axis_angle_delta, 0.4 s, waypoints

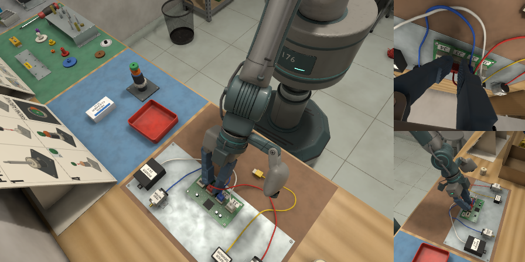R 747 74 40, 48 2 -88, 0 100 2, 14. Camera 919 218 650, -37 -39 -84, -62 78 -9

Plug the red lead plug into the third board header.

position: -0.1 0.0 -1.4; rotation: 0.16 0.97 0.16 0.4; gripper: 0.0
